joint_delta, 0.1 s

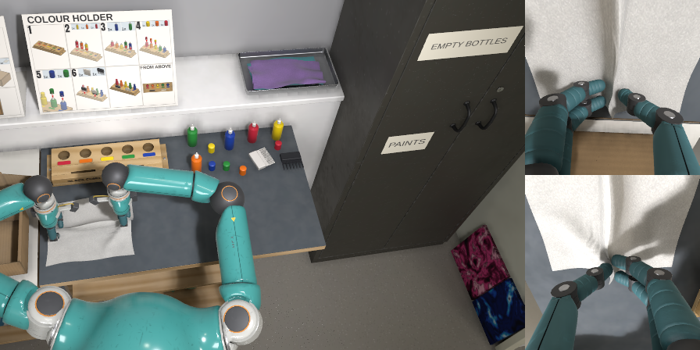R joints 135 26 -72 86 100 -95 78, 451 116 49, 2 1 -100, 98 21 2, 0, tips 0 -8 147, 12 7 148, -12 10 147. L joints 117 104 -71 130 -74 88 -115, 409 309 21, 1 0 -100, -98 -20 -1, 15, tips 0 15 146, 12 -17 146, -12 -15 146. Torso joints 274. Base. Camera -351 -148 1526, 55 -8 -83, 1 -99 11

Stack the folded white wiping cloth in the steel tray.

Rt500509496i500493497m500495498 L500500500500500500500491t500495500i500504500m500505500 B500500500
